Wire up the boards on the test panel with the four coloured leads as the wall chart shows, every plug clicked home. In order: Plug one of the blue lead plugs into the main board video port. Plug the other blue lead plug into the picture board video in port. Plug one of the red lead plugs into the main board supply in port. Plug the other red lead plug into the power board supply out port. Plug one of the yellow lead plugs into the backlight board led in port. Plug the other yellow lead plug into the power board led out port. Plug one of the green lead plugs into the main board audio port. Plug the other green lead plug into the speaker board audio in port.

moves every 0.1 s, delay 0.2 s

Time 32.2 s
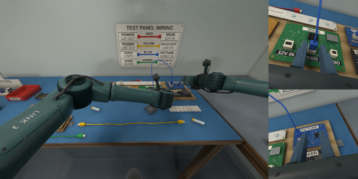C534 R580572383499544590600500501026e625533275 L530584371499543590600500502026e459543310 E500534

R491486481494495494500 L468478480494505506500
R490483478493494493500 L461477483493506507500
R490481476493493492500 L458477484492507507500
R489481476493493492500 L456477484492507508500
R489481475492493493500e501485490 L456476484492507508500
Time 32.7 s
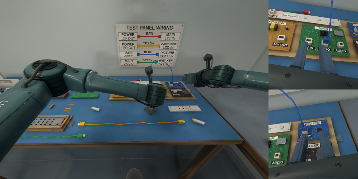C534 R576565375496552585599492509026e626528271 L517573358502550586599508493026e442531310 E500534

R490481475492493493500 L456476484492508508500
R490481475493493492500 L455476484492508508500e452481477
R489482476492493492500 L456477484492507508500e455484475
R489481476492493493500 L457477484492507507500e458489473
R489481476493493493500 L456476484492507507500e460491470
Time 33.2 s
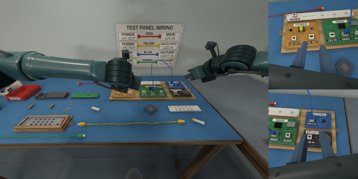C534 R570555361493564577595480525026e627521266 L493560350506563578595520477026e415520301 E500534

R490481475493493492500 L456476484492507508500e463493469
R490481476492493492500 L456476484492507508500
R490481476492493493500 L456476484492508508500
R490481475492493493500 L456476484492508508500
R490481475492493492500 L456476484492507507500
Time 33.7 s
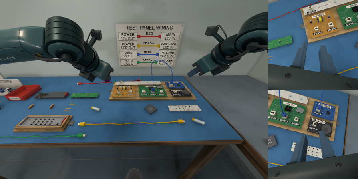C534 R564544348493575566587472541026e625514264 L469547341506574567588528462026e394516285 E500534

R491482477493493493500 L458477485492506507500
R492485481494494494500 L465481487494506506500
R495490487495496496500 L476487491496504505500
R497494493 L486493495497502503500
R499498497499500499500 L494497499
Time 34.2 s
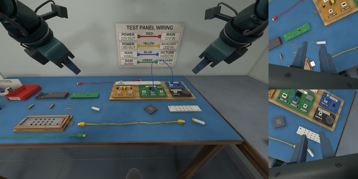C534 R559534334496584554576468556026e622507264 L447535332504583556578532446026e382518271 E500534

hold
hold
hold
hold
hold
B504504500
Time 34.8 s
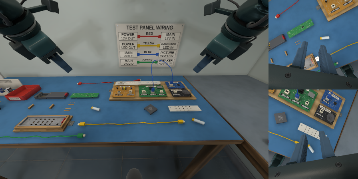C534 R558533332497585552575467558026e621506264 L443533331503585553576533444026e381518269 E500534

B510509500
B516515500
B522521499
B527526499
B531530499
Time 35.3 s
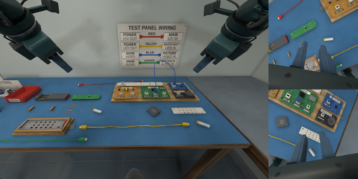C534 R558533332497585552575467558026e622506263 L443533331503585553576533444026e382518268 E500534

B534532499
B536534499
L500500500 B536535499
B535534499
B533531499
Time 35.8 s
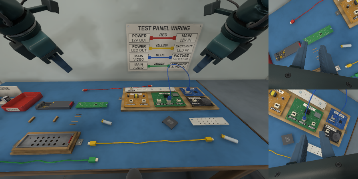C534 R558533332497585552575467558026e623506262 L443533331503585553576533444026e383518267 E500534

B530528499
B525524500
B520519500
B514513500
B507507499
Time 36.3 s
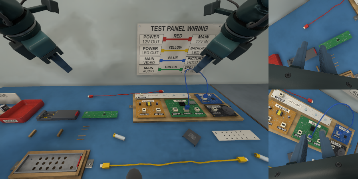C534 R558533332497585552575467558026e622506262 L443533331503585553576533444026e382518268 E500534

hold
hold
hold
hold
hold
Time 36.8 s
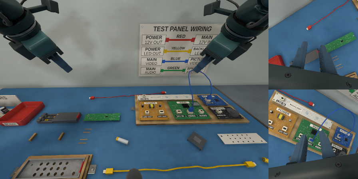C534 R558533332497585552575467558026e621506264 L443533331503585553576533444026e381518270 E500534

hold
R499501503499498498500 L500501502498501501500
R498501507497496497500 L499501505497503503500
R496503514494494494500 L499503510494505506500
R494503518492492491500 L499503513492507508500
R493504521491490490500 L498504514490508509500
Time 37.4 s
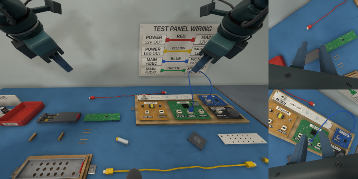C534 R558533335497587550571467562026e620505265 L443533332502586550573533440026e382518271 E500534

R494504522491489490500 L498504514490508509500
R495504523491489489500 L498504515490508509500
R494503523491489489500 L498503516490508509500
R493503522491489489500 L498503515490508509500e519489514
R494503522491489489500 L498503515490508510500e521484511
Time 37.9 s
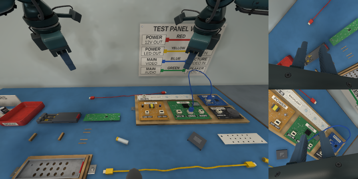C534 R554535346507594534550467580026e607500278 L442535340493594533557531424026e390514279 E500534

R494503523491489490500 L498502516490508510500e522483510
R494502522491489490500 L497503515490508509500e523485510
R495502522491489489500 L497502515490509509500e524486509
R495503522492489489500 L497503515490509509500e526488511
R495505523492489489500 L498504516490508509500e527490511
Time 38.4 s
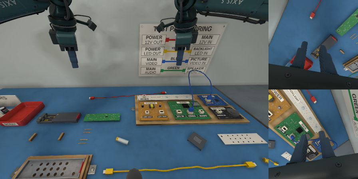C534 R551537358519596520526475593026e590499291 L440537348480597516540523411026e401507286 E500534

R495509521492490490500 L498509514491507509500e526493510
R496520516493491492500 L498520512493507508500e521496508
R498531512494492493500 L498532511494506506500e513503509
R500541510495493494500 L498541509495504505500
R501548508496494495500 L498548507495503505500
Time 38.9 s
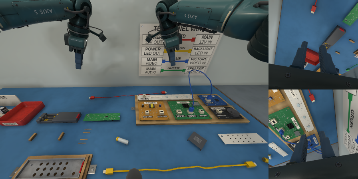C534 R548544369533594511504487599026e571504300 L439544356466594503523511403026e415502292 E500534

R501550506496495495500 L499550506495504504500
R501549506496495495500 L500549506496504504500
R500547506496495496500 L499547506496504504500
R501544505496496496500 L499544506496503503500
R501534504497497497500 L499534505497502502500
